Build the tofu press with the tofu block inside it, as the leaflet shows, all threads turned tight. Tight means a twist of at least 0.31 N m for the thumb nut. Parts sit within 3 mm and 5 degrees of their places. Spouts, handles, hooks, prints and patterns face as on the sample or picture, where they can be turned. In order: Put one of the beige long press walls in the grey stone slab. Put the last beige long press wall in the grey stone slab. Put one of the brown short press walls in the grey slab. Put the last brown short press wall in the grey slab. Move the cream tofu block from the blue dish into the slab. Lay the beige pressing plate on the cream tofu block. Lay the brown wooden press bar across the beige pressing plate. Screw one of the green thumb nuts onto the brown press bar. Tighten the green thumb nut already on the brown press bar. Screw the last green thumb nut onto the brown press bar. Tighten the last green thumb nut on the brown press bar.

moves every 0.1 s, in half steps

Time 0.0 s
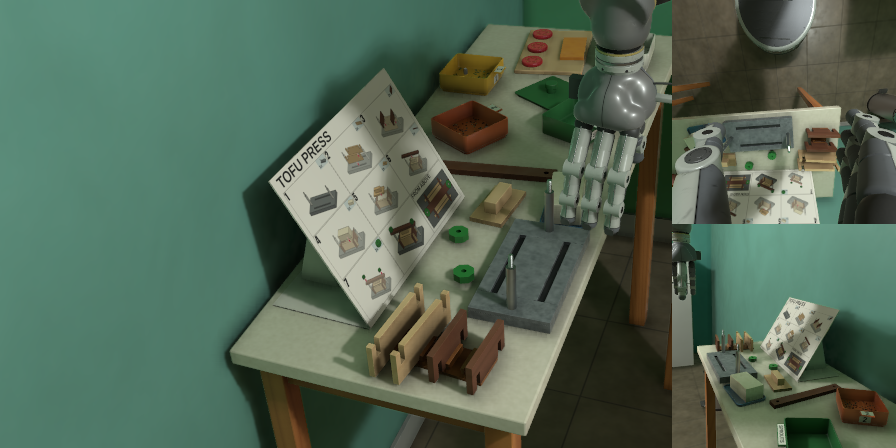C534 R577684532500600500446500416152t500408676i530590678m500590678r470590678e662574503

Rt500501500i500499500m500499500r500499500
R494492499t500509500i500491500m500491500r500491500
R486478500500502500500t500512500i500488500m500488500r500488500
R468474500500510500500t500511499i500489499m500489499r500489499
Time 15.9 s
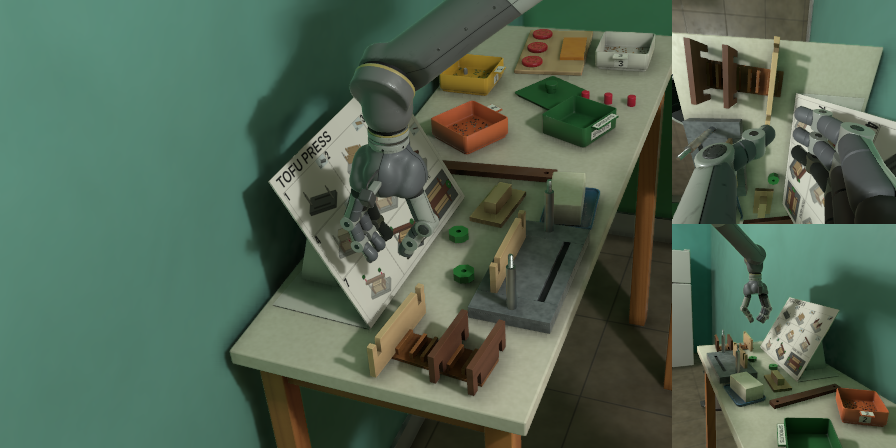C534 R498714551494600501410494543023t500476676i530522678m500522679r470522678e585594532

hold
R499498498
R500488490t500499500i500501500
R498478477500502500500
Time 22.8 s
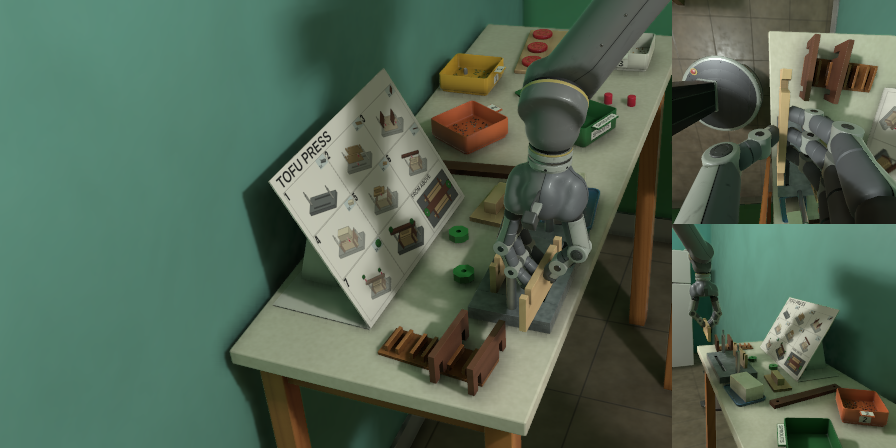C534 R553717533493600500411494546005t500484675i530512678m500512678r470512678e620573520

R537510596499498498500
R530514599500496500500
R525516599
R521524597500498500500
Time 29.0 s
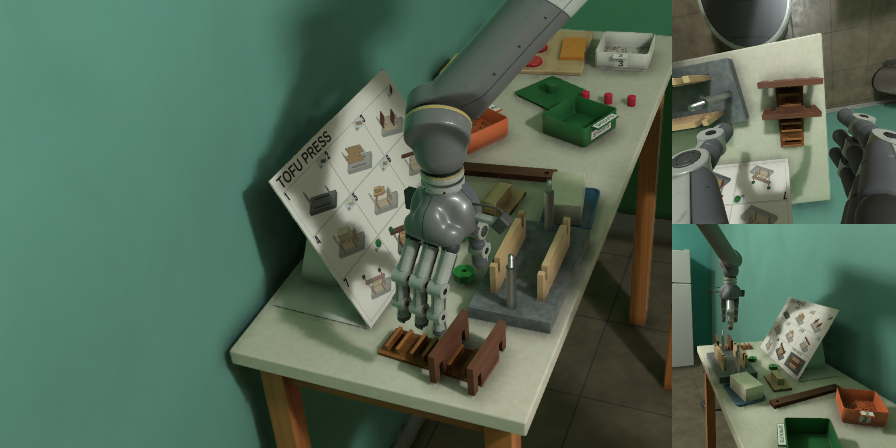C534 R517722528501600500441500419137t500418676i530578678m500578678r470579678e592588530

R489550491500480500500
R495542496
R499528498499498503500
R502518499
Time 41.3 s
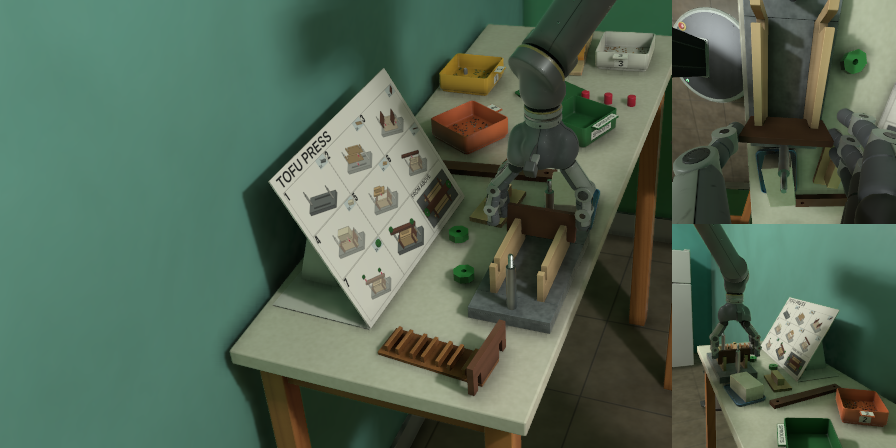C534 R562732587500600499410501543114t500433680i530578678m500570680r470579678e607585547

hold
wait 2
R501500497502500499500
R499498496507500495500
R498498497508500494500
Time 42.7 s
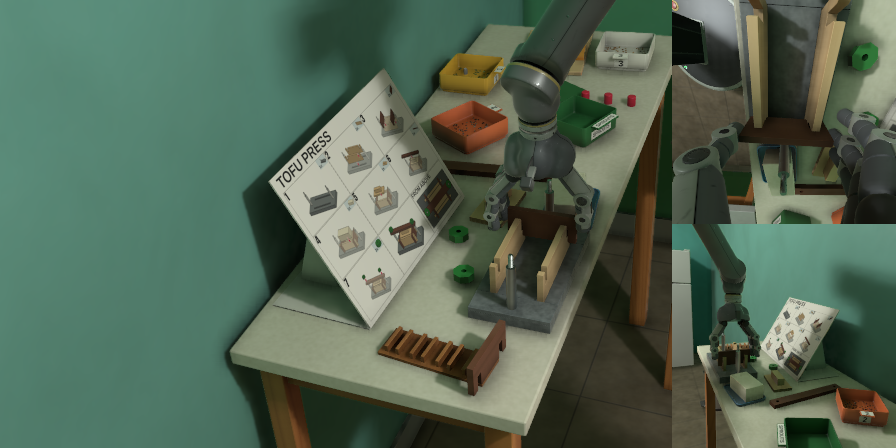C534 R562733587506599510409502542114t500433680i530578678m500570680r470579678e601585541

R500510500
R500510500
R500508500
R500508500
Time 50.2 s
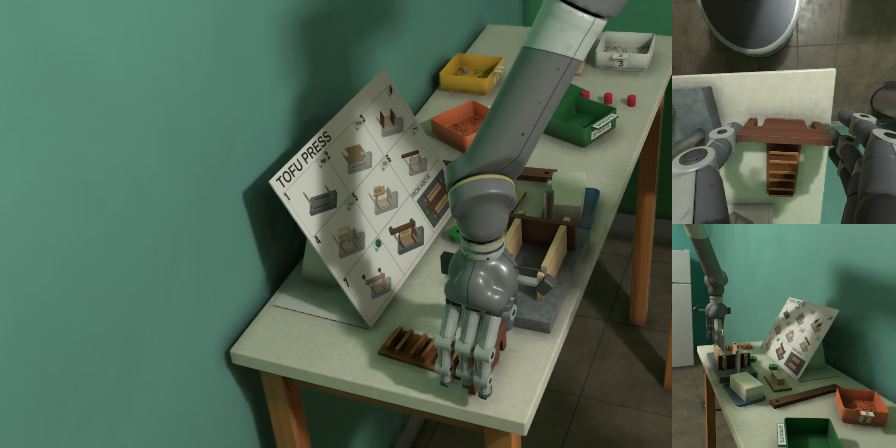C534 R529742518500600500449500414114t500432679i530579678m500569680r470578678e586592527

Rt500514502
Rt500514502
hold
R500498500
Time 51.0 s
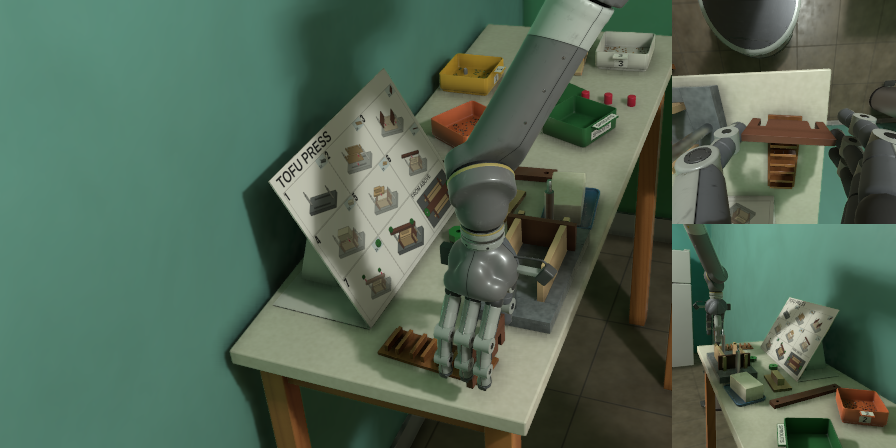C534 R529735518500600500448500414114t500437680i530579678m500573679r470578678e590589527

R502434503500518500500
R502440506502530499500
R504444509502536499500
R505444511500538500500
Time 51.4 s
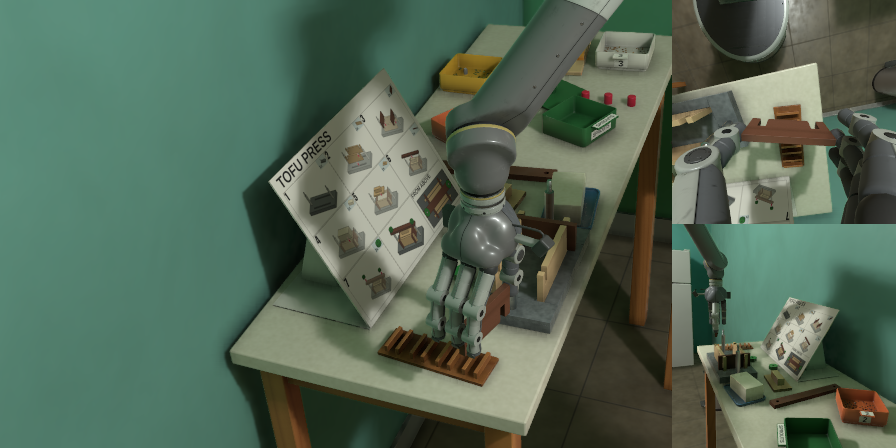C534 R530722519500600501432500426114t500437680i530579678m500573679r470578678e599582524

R510446518499538498500
R512450524499538498500
R513456530500538500500
R517460535500536500500
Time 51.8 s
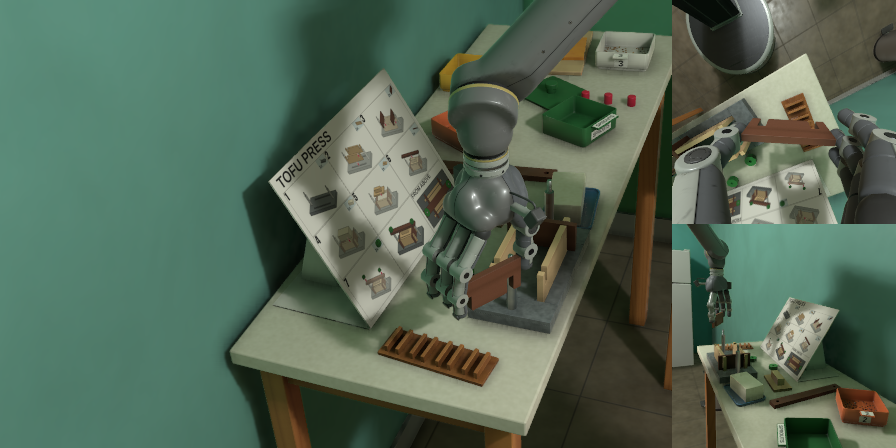C534 R532711524500600500414500449114t500437680i530579678m500573679r470578678e608578522

R520466540499536498500
R523476547499538498500
R524486549500538500500
R525492551502536499500
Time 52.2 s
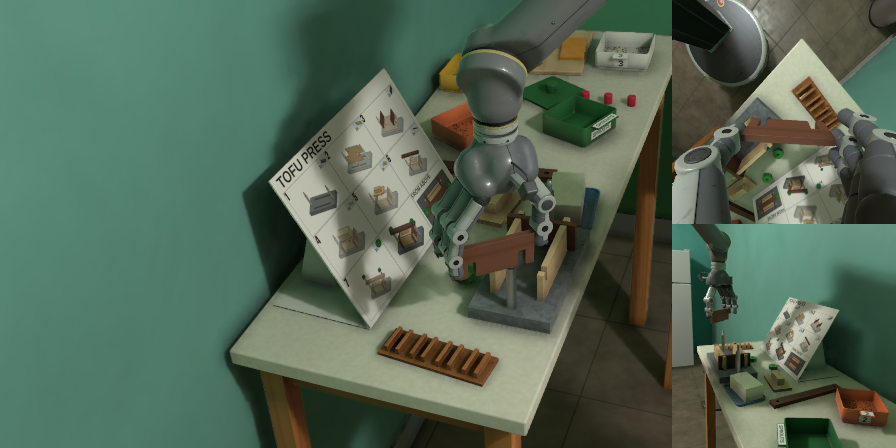C534 R537705533500600500403500476114t500437680i530579678m500573679r470578678e615575522

R526498552502536499500
R526502552500538500500
R525506551500538500500
R524512549500536500500
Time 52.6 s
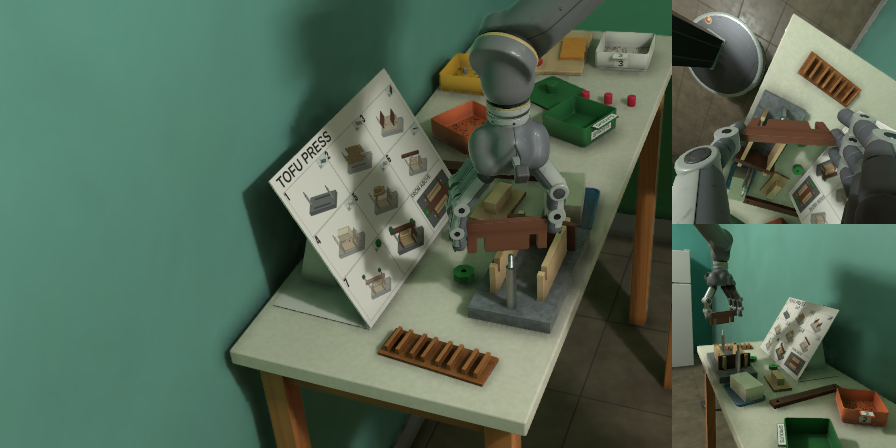C534 R543705545500600500400500504114t500437680i530579678m500573679r470578678e617574524

R522522546502536499500
R522530543502536499500
R519536535500536500500
R514542527500534500500
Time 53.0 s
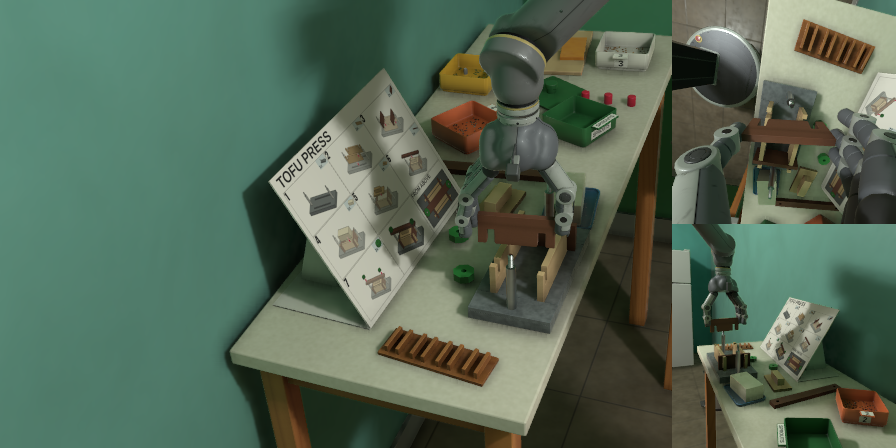C534 R548711554500600500405500532114t500437680i530579678m500573679r470578678e615575527

R509544516500522500500
R503540508501510502500
R502528503
R500516500
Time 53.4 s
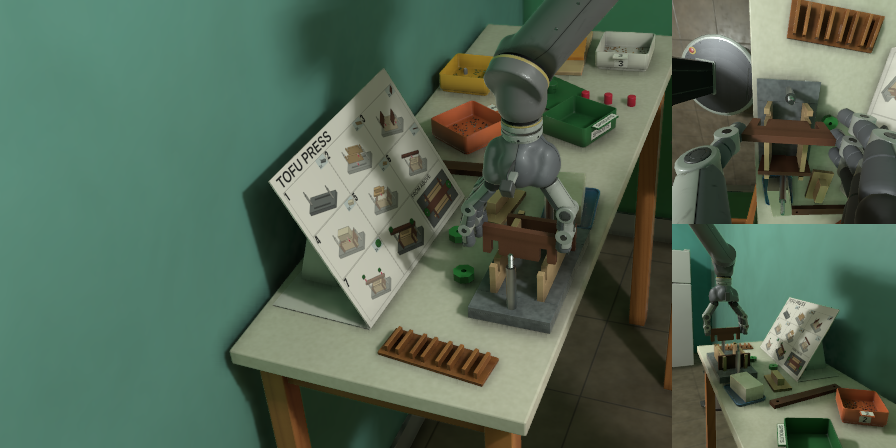C534 R549720557500600500409500542114t500437680i530579678m500573679r470578678e610578529

R500510500500500500500
R500506500
hold
hold
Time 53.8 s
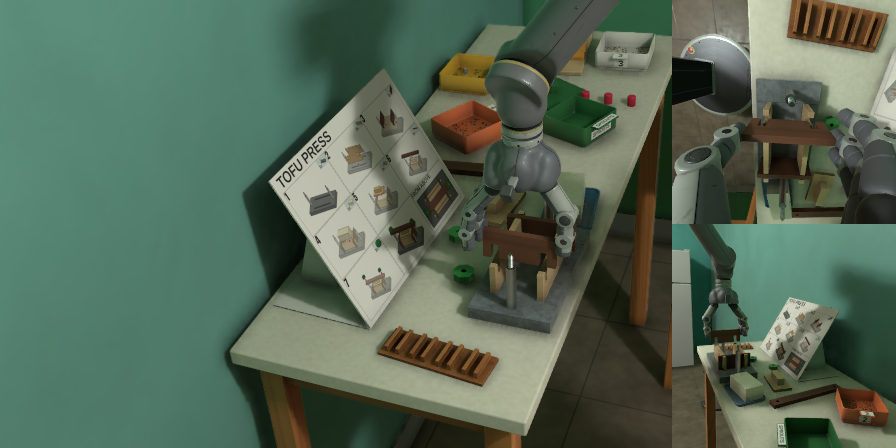C534 R549721557500600500409500542114t500437680i530579678m500573679r470578678e609578530

hold
hold
R498500501499500498500
R497502502496500498500
R497504502496500498500
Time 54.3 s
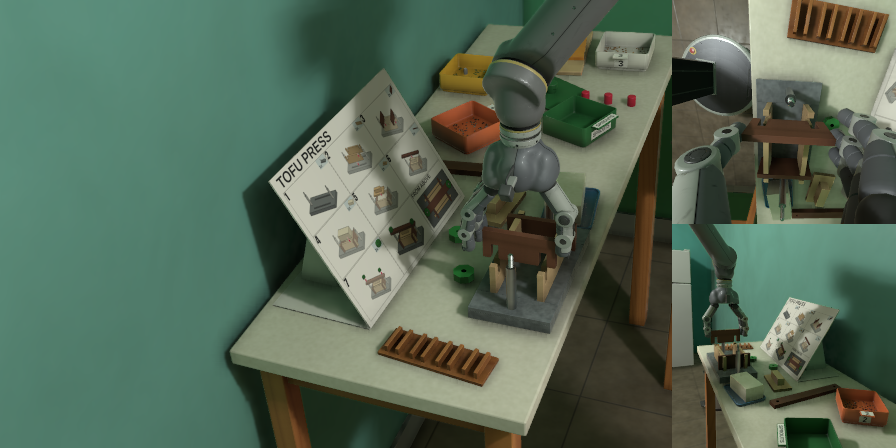C534 R549722557501600499409501542114t500437680i530579678m500573679r470578678e608579530

R499506503
R503508501
R502510499
R500510500
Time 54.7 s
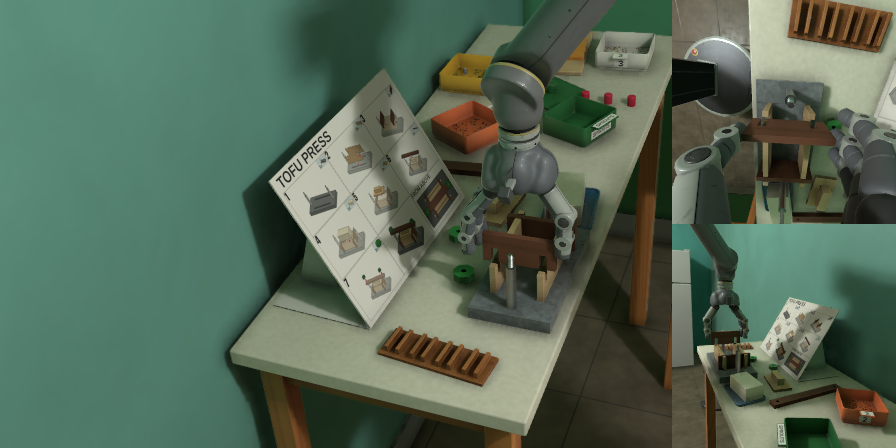C534 R549723557501600498409502542114t500437680i530579678m500573679r470578678e607580531

R500510500
R500510500
R500510500
R500510500
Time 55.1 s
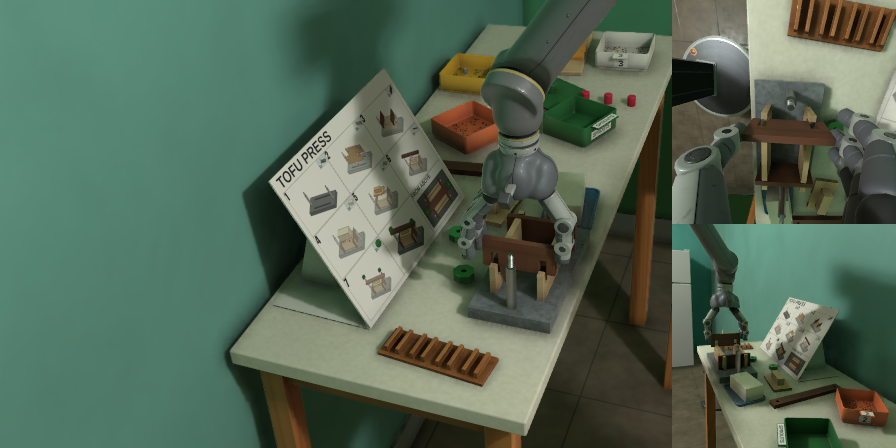C534 R548726557501600498409502542114t500437680i530579678m500573679r470578678e605581532

R500510500
R500510500
R500510500
R500510500
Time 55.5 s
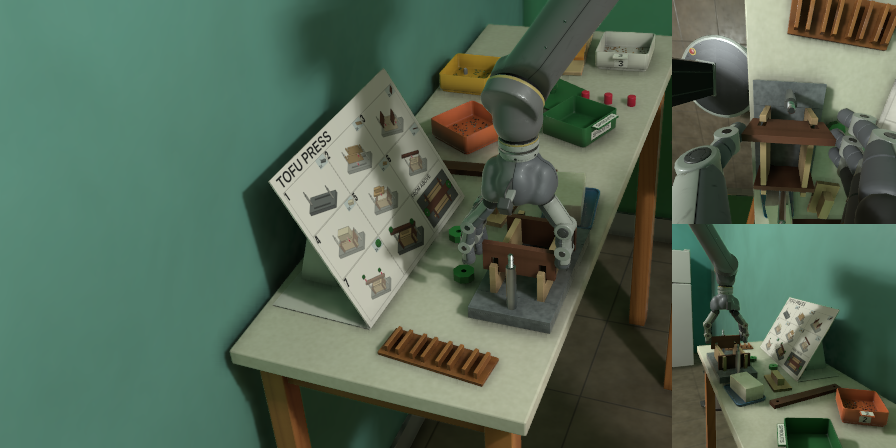C534 R548728557501600498409502542114t500437680i530579678m500573679r470578678e604582533

R500510500
R500510500
R500510500
R500510500
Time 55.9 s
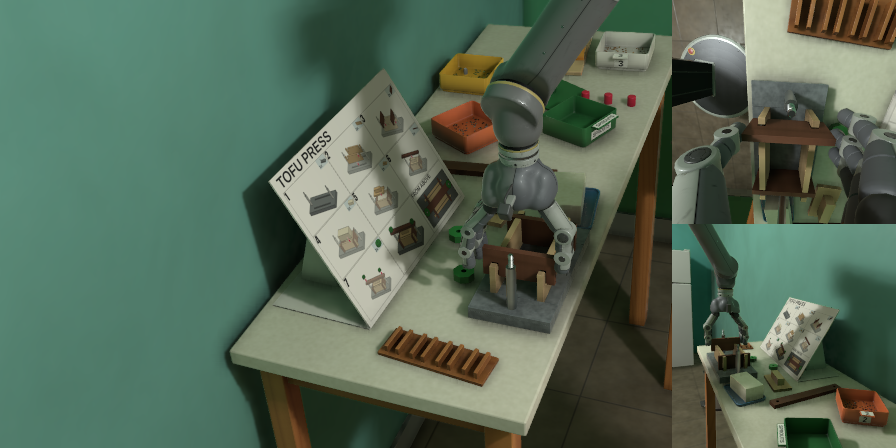C534 R548730557501600498409502542114t500437680i530579678m500573679r470578678e602583533

R500510500
R500510500
R500510500
R500510500
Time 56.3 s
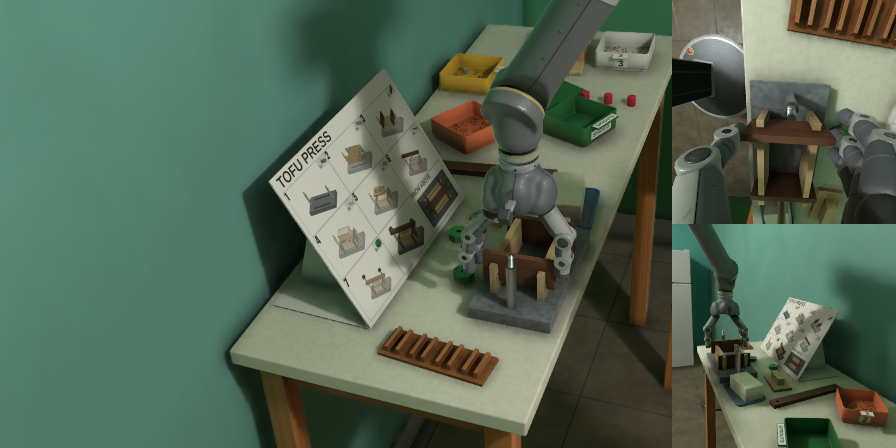C534 R548733557501600498409502542114t500437680i530579678m500573679r470578678e600584534

R500510500
R501510502
R503510501
R502508499
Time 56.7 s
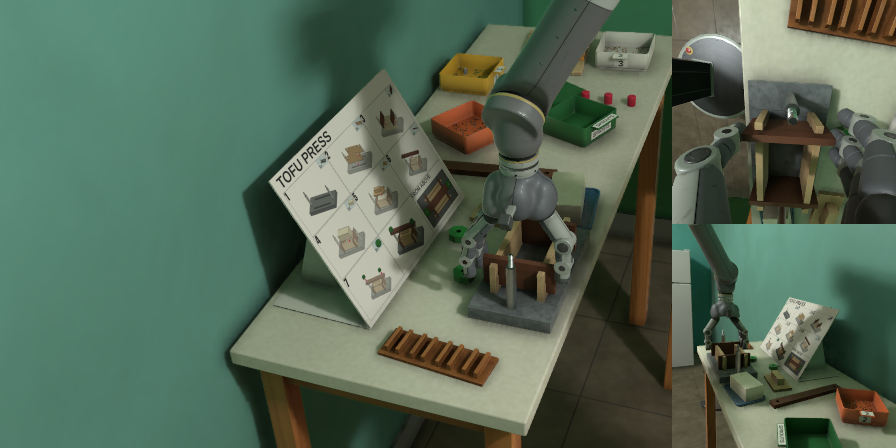C534 R549735557501600498409502542114t500437680i530579678m500573679r470578678e599585535

R500508500
R500510500
R500510500
R500506500
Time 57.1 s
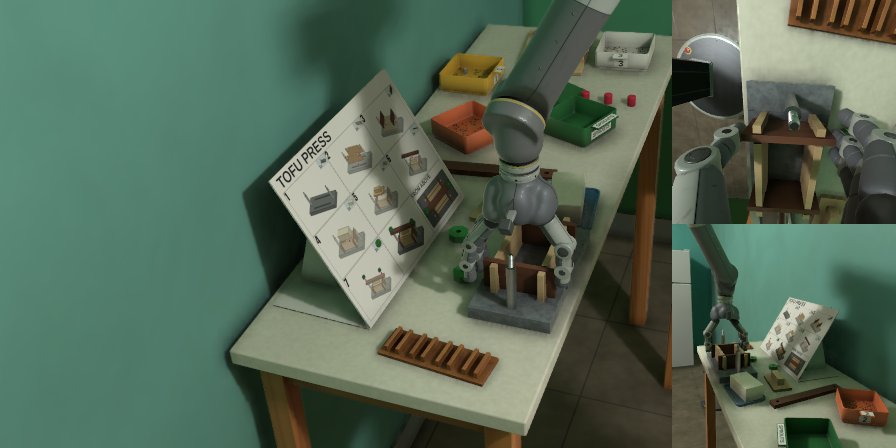C534 R549737557501600498409502542114t500437680i530579678m500573679r470578678e598586536

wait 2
Rt500505500m500493501
R500502500t500501500m500500501
Rt500498500i500502500m500501500r500502500
R500500500t500497500i500503500m500502500r500503500
Rt500496501i500504500m500503500r500504500
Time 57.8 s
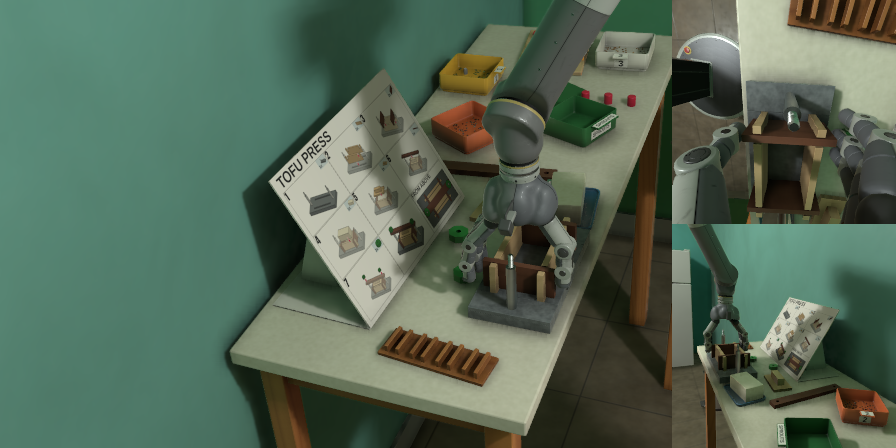C534 R548737557501600498409502542119t500434680i530582678m500576679r470581678e598586536

Ri500501500r500501500
Rt500492499i500498500r500499500
Rt500489497m500501500
Rt500489496m500501499
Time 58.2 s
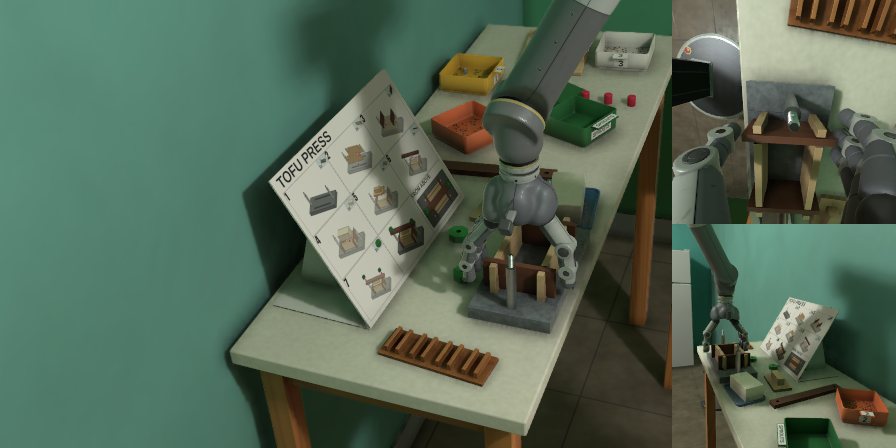C534 R549737557501600498409502542130t500426679i530581678m500579679r470581678e598586536

Rt500491496m500501499
R500496500t500499497i500496500m500498499r500496500
R500482500t500509498i500488500m500489500r500488500
R501464502t500510499i500488500m500488500r500488500
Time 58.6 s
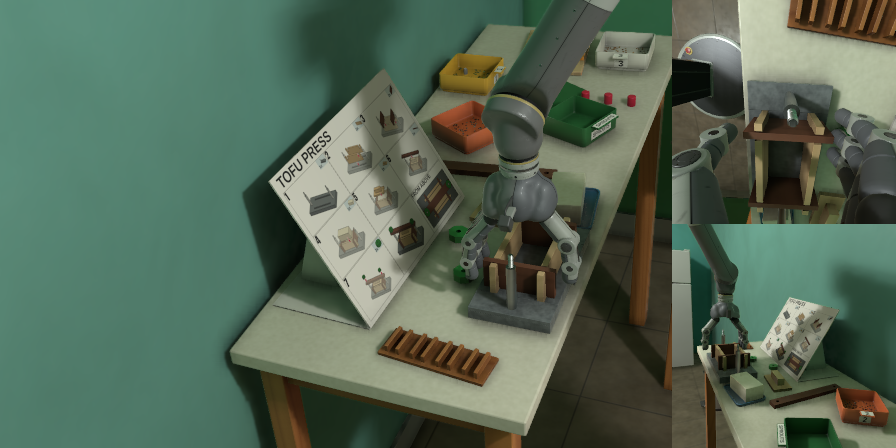C534 R548734557501600498409502542123t500427676i530573678m500573678r470573678e599585535

R503444505t500508500i500488500m500488500r500488500
R509434516t500505500i500488500m500488500r500488500
R521440544500498500500t500504500i500488500m500499500r500488500
R534454574500494500500t500506500i500488500m500503500r500488500
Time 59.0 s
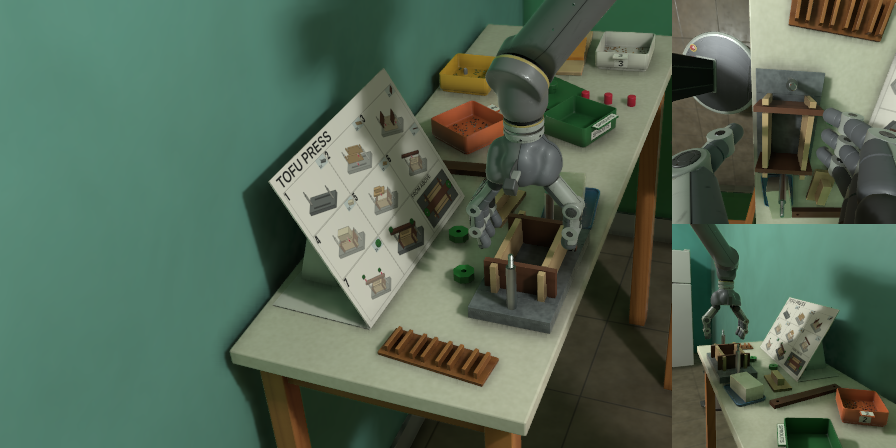C534 R552721563501600499409501541108t500433676i530558678m500564678r470558678e608579533

R541470594500492500500t500507500i500495500m500505500r500495500
R545484600502492499500t500509500i500495500r500495500
R547492599502494499500t500510500i500496500r500496500
R545496600500494500500t500510500
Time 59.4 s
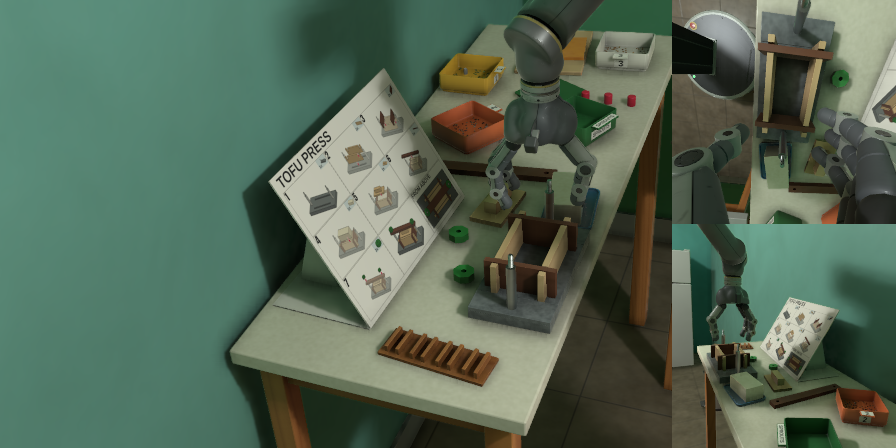C534 R562718585501600499407501536102t500442676i530552678m500567678r470552678e614579539

R547502599500494500500t500501500m500496500
R546506602503492501500
R545512600503492501500t500500499m500489500
R544522596503494501500t500502500m500488500
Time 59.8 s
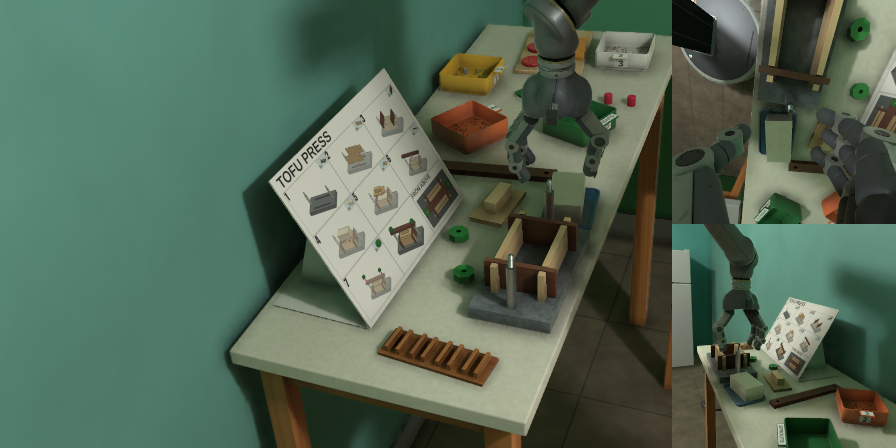C534 R571719605500600499405501531096t500443676i530551678m500562678r470551678e615582549

R540540586501494502500t500504500m500488500
R534552574501494502500t500505500i500497500m500499500r500497500
R521554548503496501500t500513499i500493499m500498500r500493499
R510548522502498499500t500502500i500499500m500498500r500499500
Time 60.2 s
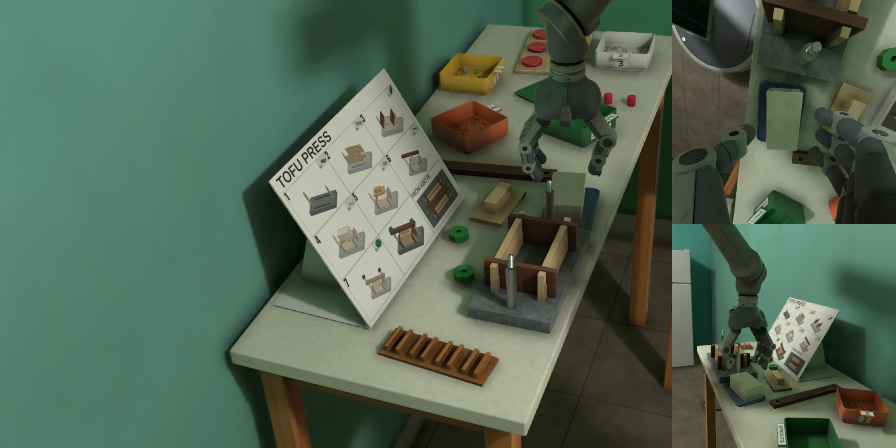C534 R578729621500600499404500527081t500449676i530548678m500554678r470548678e614589562

R503534505t500498500i500502500r500502500
R500520500
R499510498
R499506498t500499500m500499500
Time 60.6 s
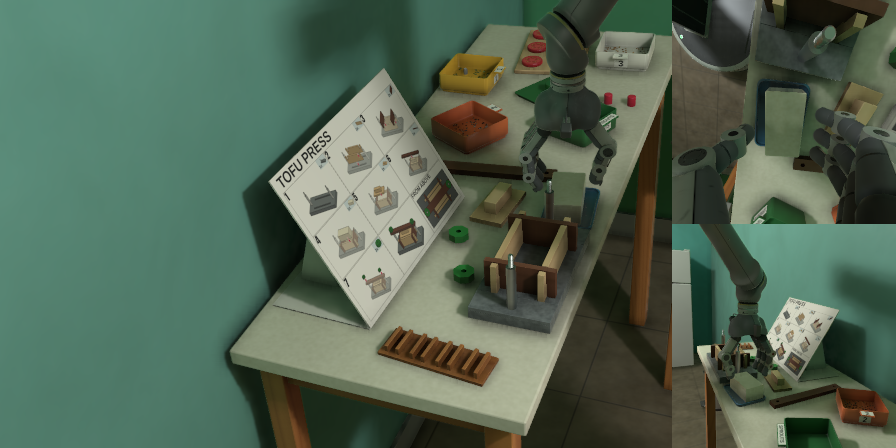C534 R579735621500600500404500527080t500448676i530549678m500551678r470550678e612592565

hold
hold
hold
hold
R500504500
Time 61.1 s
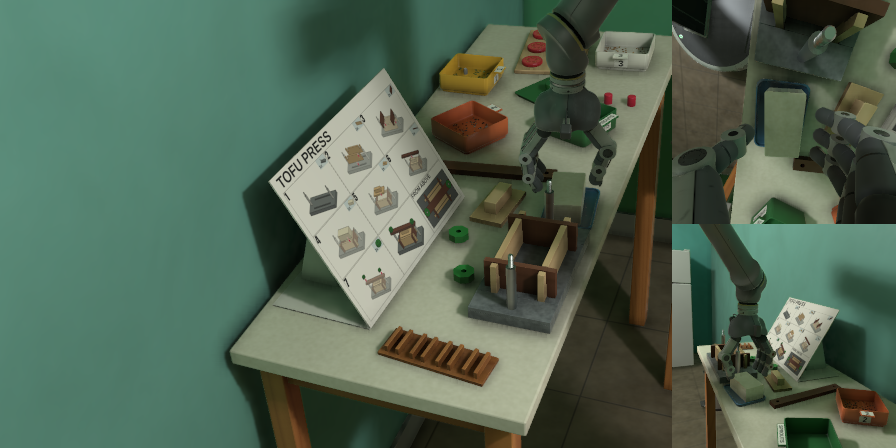C534 R578735621500600500404500527080t500448676i530549678m500551678r470550678e612592565

R500508500501500502500
R500510500
R502510499
R502510499
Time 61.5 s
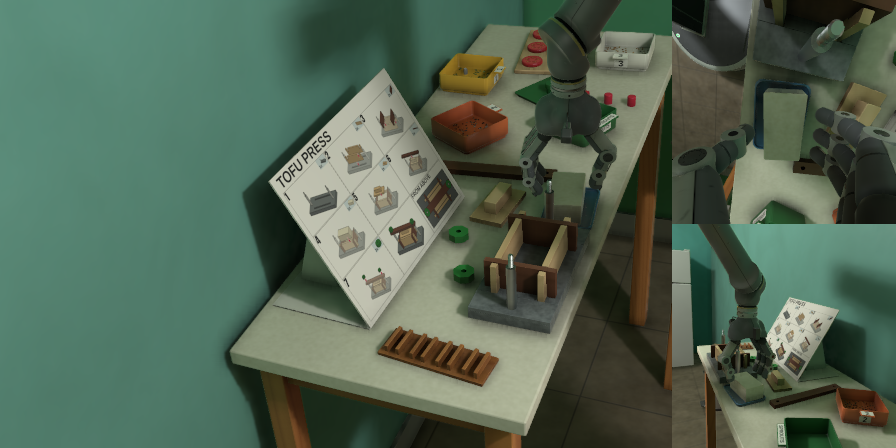C534 R578737621500600500404500527080t500448676i530549678m500551678r470550678e612593566

R500510500
R500510500
R500510500
R500510500
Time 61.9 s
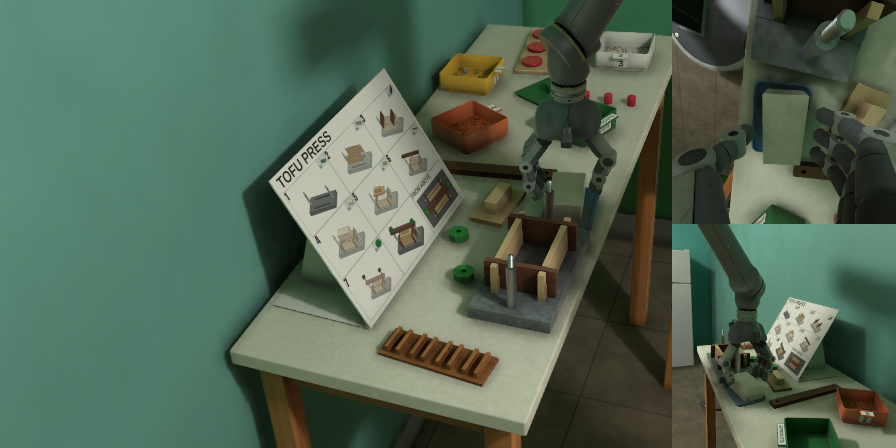C534 R579740621500600500404500527080t500448676i530549678m500551678r470550678e611594567

R500510500
R500510500
R500508500
R500504500
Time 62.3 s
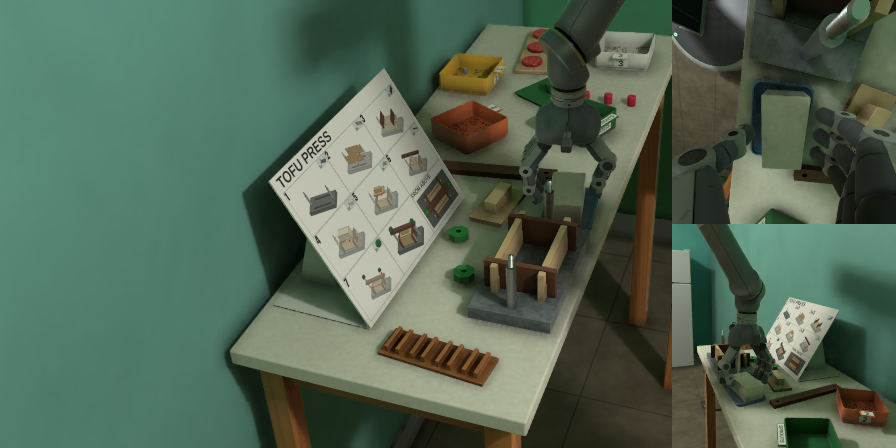C534 R579742621500600500404500527080t500448676i530549678m500551678r470550678e610595568

R500502500
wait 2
Rt500504500i500496500m500496500r500496500
Rt500505500i500495500m500495500r500495500
Rt500505500i500495500m500495500r500495500
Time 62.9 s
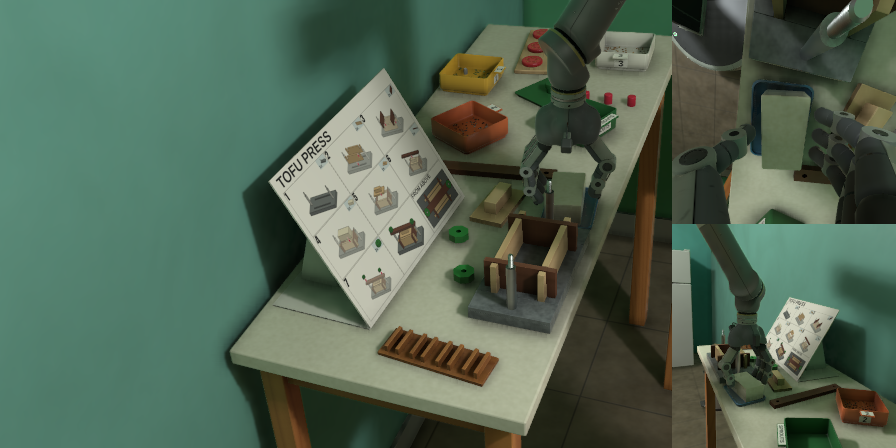C534 R579742621500600500404500527075t500450676i530547678m500548678r470547678e610595568

Rt500505500i500495500m500495500r500495500
Rt500505500i500495500m500495500r500495500
Rt500505500i500495500m500495500r500495500
Rt500505500i500495500m500495500r500495500
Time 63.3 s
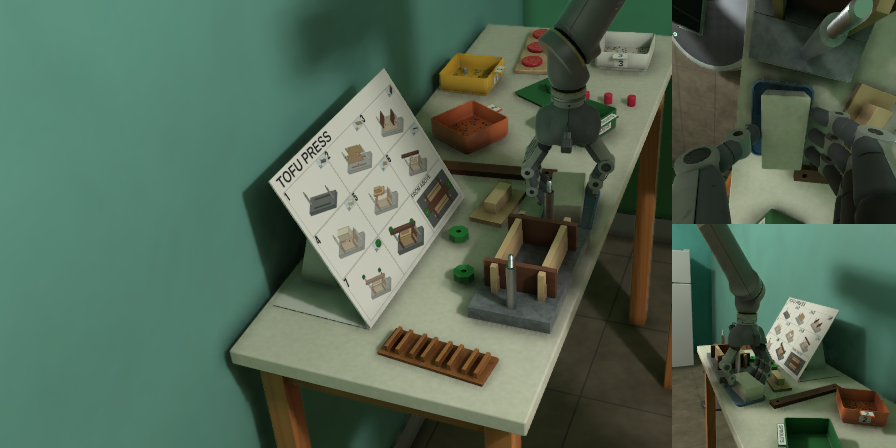C534 R579742621500600500404500527065t500455676i530542678m500543678r470542678e610595568

Rt500505500i500495500m500495500r500495500
Rt500505500i500495500m500495500r500495500
Rt500499500i500501500m500495500r500501500
Rt500502500i500499500m500499500r500499500
Rt500506499i500498500m500499500r500498500
Rt500509498i500496499m500498499r500496499
Rm500497499
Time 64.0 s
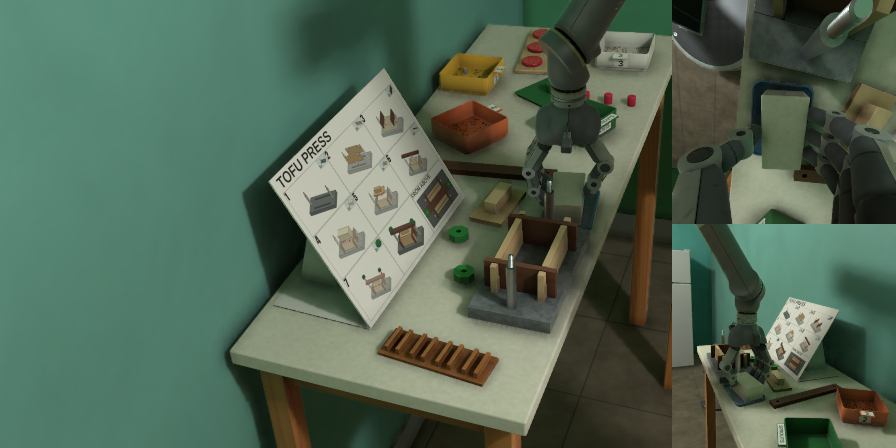C534 R579742621500600500404500527055t500460676i530538678m500538678r470538678e610595568

Rt500509498i500495499m500496499r500495499
Rt500508499
Rm500496500
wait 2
R500486500t500507499i500495500m500495499r500495500
R500470500
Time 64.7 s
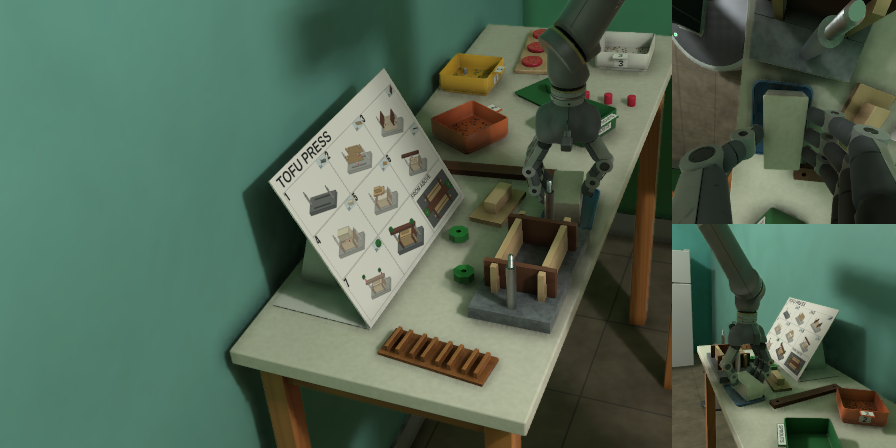C534 R578740621500600500404499527051t500462676i530536678m500536678r470536678e611595568

R500450500
R499432496500502500500t500508498i500495499e511468460
R497414492500504500500e516460450
R493402486499504498500
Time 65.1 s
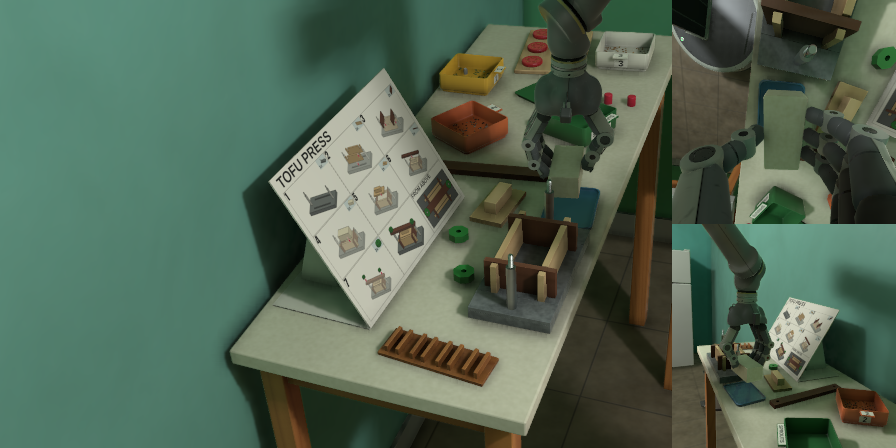C534 R578724620499600500404499529050t500462675i530535678m500535678r470535678e614588560

R489398474499504498500
R484404463500506500500
R475416447t500507499m500496499r500495499
R468430432499504498500
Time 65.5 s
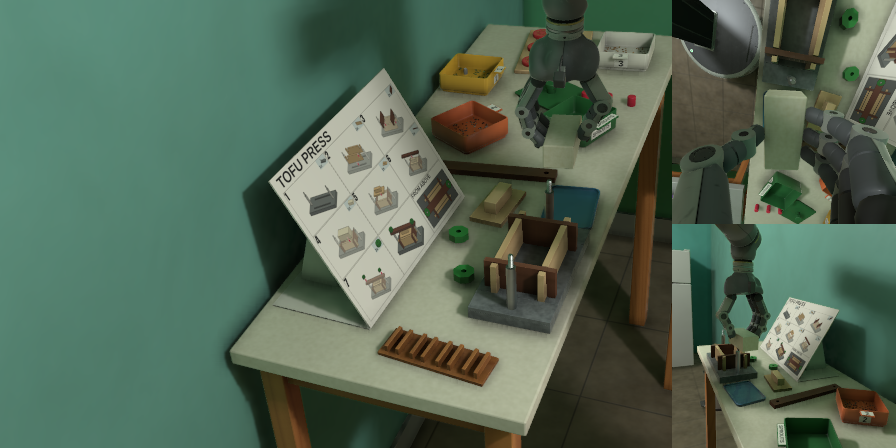C534 R575706612499600501405499531049t500463675i530535678m500535678r470535678e620579546

R461452420499506498500
R455472410499506498500
R455492407499504498500
R455508407497504499500
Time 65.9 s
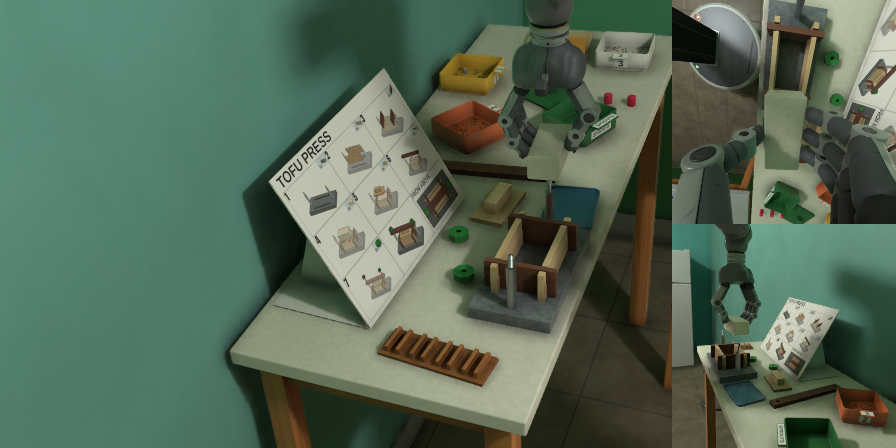C534 R564700591500600501407500536048t500463675i530535678m500535678r470534678e623575535

R457524410498506501500
R462540417500506500500
R469560434500504500500
R477572453498504501500
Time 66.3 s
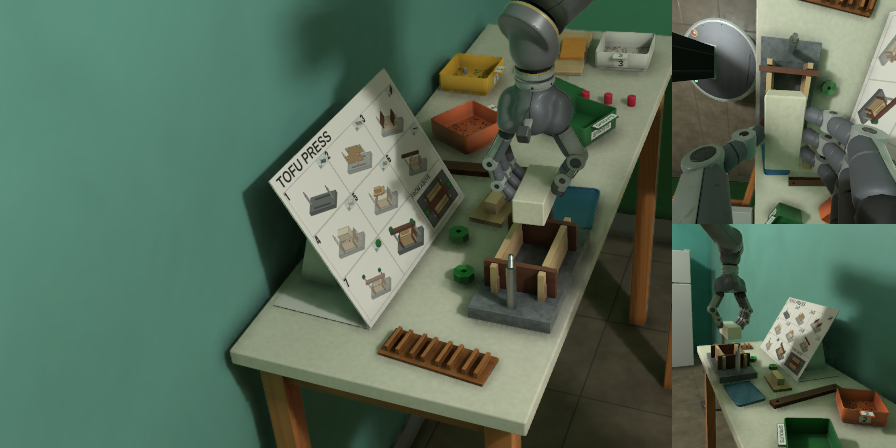C534 R557709576500600501408500539048t500463675i530534678m500535678r470534678e618575532

R487564475
R497546492
R501528497
R502516499
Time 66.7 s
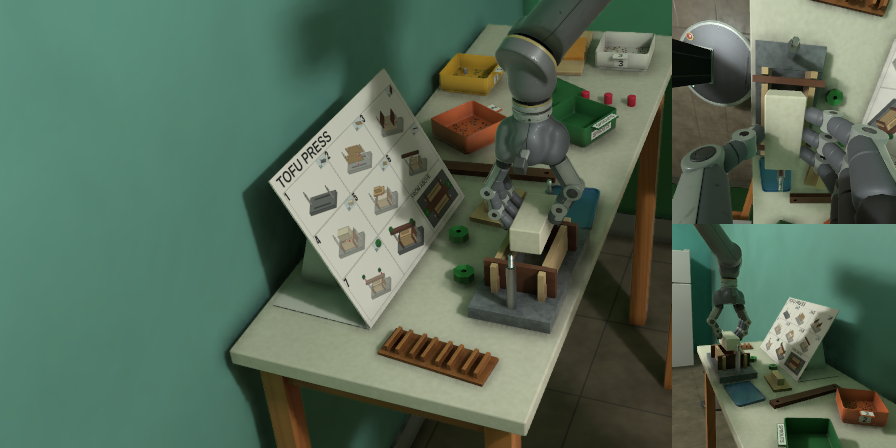C534 R555720572500600500408500540048t500463675i530534678m500534678r470534678e612578536

R501506502500500500500
R501504502
hold
hold
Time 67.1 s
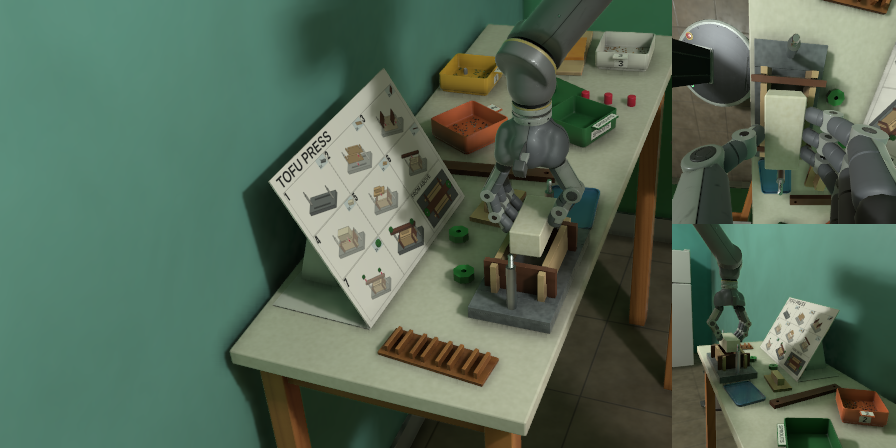C534 R555721572500600500408500540048t500463675i530534678m500534678r470534678e611579536

hold
R499498498
R494498499500502500500
R492500498
R493500497501502502500
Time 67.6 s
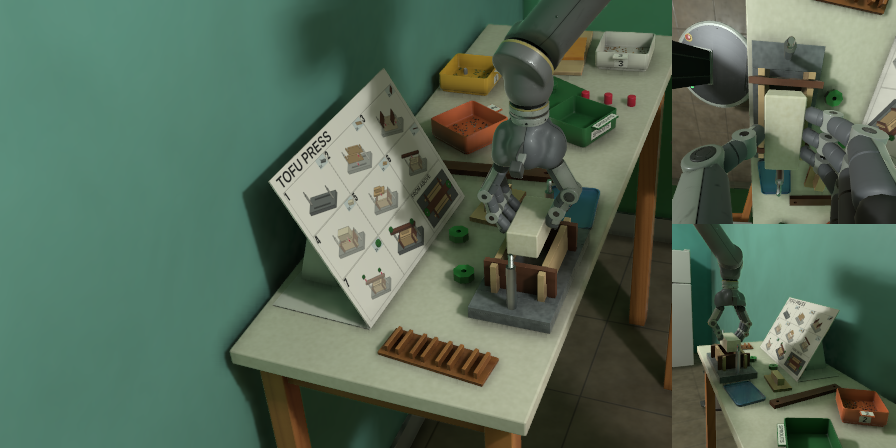C534 R554722572500600500409500541048t500463675i530534678m500534678r470534678e610579536

R497502499501502502500
R500504500
R500506500
R500508500
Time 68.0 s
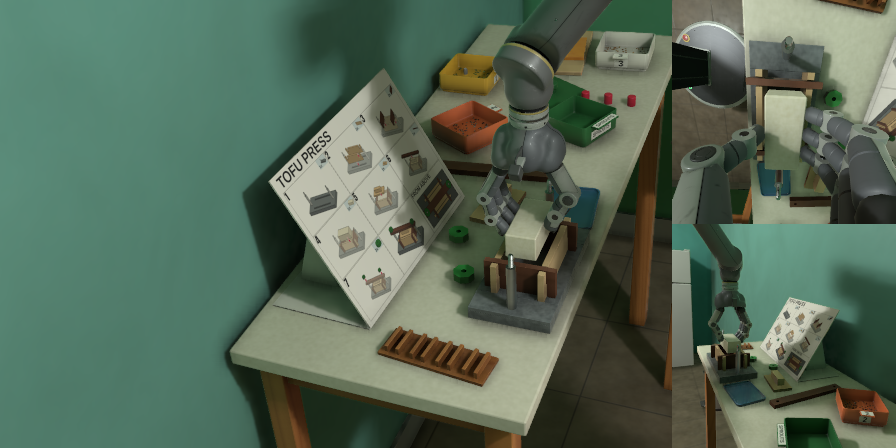C534 R554723572499600500409499542048t500463675i530534678m500534678r470534678e609580536

R500510500
R500510500
R500510500
R502508499
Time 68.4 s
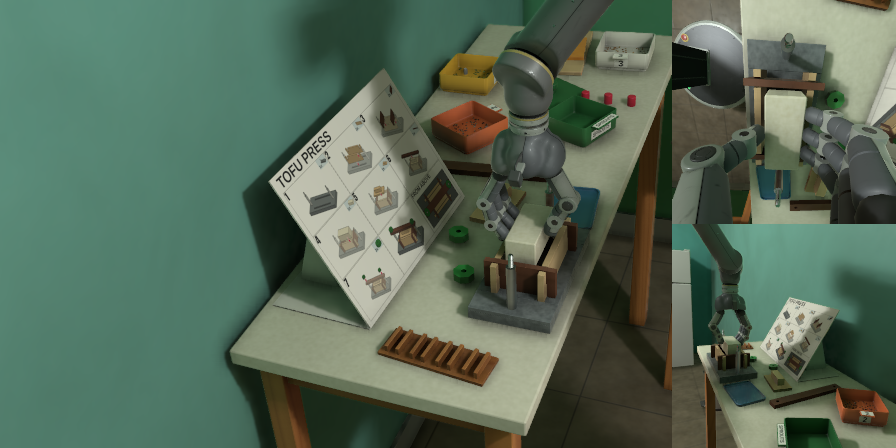C534 R554726572499600500409499542048t500463675i530534678m500534678r470534678e608581537

R502508499
R501510502
R501510502
R500508500
